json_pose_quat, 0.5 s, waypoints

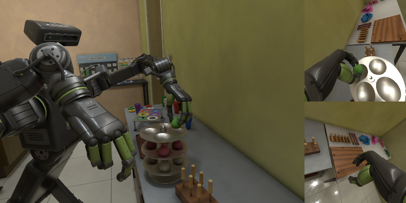R 421 -364 271, 0 1 -100, 94 -34 0, 43, tips 15 17 125, 24 76 125, 6 76 125, -10 40 66, -22 39 59. L 504 8 228, -10 -18 -98, -87 50 0, 28, tips 14 -24 124, 23 -67 125, 6 -67 125, -10 -41 63, -21 -39 57. Base. Camera 582 -655 479, -24 94 -25, 97 23 -7
{"right": {"position": [0.421, -0.364, 0.271], "rotation": [0.003, -0.820, -0.573, -0.003], "gripper": 0.043, "thumb": [0.015, 0.017, 0.125], "index": [0.024, 0.076, 0.125], "middle": [0.006, 0.076, 0.125], "ring": [-0.010, 0.040, 0.066], "little": [-0.022, 0.039, 0.059]}, "left": {"position": [0.504, 0.008, 0.228], "rotation": [0.090, 0.499, -0.860, 0.054], "gripper": 0.028, "thumb": [0.014, -0.024, 0.124], "index": [0.023, -0.067, 0.125], "middle": [0.006, -0.067, 0.125], "ring": [-0.010, -0.041, 0.063], "little": [-0.021, -0.039, 0.057]}, "base": [0.000, 0.000, 0.000]}

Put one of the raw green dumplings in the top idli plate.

{"right": {"position": [0.421, -0.363, 0.271], "gripper": 0.044, "thumb": [0.015, 0.018, 0.125], "middle": [0.006, 0.075, 0.125], "little": [-0.021, 0.039, 0.059]}, "left": {"position": [0.503, 0.008, 0.208], "gripper": 0.024, "thumb": [0.014, -0.026, 0.124], "index": [0.023, -0.066, 0.126], "middle": [0.006, -0.065, 0.125]}}
